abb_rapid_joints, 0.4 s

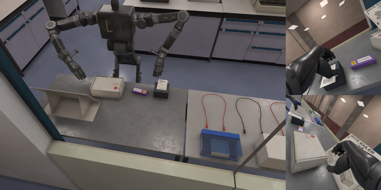R joints 71 67 -90 107 123 -20 -43, 466 -183 163, 18 40 -90, 58 69 43, 50, tips 15 14 124, 21 79 125, 4 80 125, -12 80 121, -27 82 109. L joints 2 104 -61 132 -64 -49 154, 338 376 139, 57 -15 -80, -82 -2 -58, 40, tips 15 -20 125, 21 -74 125, 4 -75 125, -12 -75 122, -28 -77 109. Torso joints 383. Base. Camera 1490 495 1236, -64 -12 -76, -17 99 -2
T_ROB_R: MoveAbsJ [71.5,67.4,-89.6,106.6,122.7,-19.8,-43.1], vmax, fine, tool0;
T_ROB_R: g_MoveTo 49.9;
T_ROB_R: Set_thumb [14.9,14.3,124.3];
T_ROB_R: Set_index [20.8,78.8,125.2];
T_ROB_R: Set_middle [4.3,79.7,125.0];
T_ROB_R: Set_ring [-12.2,80.1,121.1];
T_ROB_R: Set_little [-27.1,82.1,108.8];
T_ROB_L: MoveAbsJ [2.1,104.5,-61.3,131.5,-64.2,-49.3,153.6], vmax, fine, tool0;
T_ROB_L: g_MoveTo 39.9;
T_ROB_L: Set_thumb [14.8,-19.5,124.6];
T_ROB_L: Set_index [21.1,-74.2,125.1];
T_ROB_L: Set_middle [4.1,-74.6,125.4];
T_ROB_L: Set_ring [-12.2,-75.2,121.8];
T_ROB_L: Set_little [-27.6,-76.5,109.1];
Set_torso [383.4];
Set_base [0.0,0.0,0.0];

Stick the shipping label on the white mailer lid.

T_ROB_R: MoveAbsJ [66.6,66.4,-81.2,96.1,130.9,-37.5,-62.7], vmax, fine, tool0;
T_ROB_R: g_MoveTo 50.3;
T_ROB_R: Set_thumb [15.0,13.9,124.0];
T_ROB_R: Set_index [20.8,78.9,125.2];
T_ROB_R: Set_ring [-12.1,80.2,121.1];
T_ROB_R: Set_little [-27.2,82.7,108.7];
T_ROB_L: MoveAbsJ [-1.2,100.0,-73.6,120.0,-81.1,-71.4,159.2], vmax, fine, tool0;
T_ROB_L: g_MoveTo 40.1;
T_ROB_L: Set_thumb [14.9,-19.3,124.6];
T_ROB_L: Set_little [-27.6,-76.6,109.1];
Set_base [0.0,-0.1,0.0];
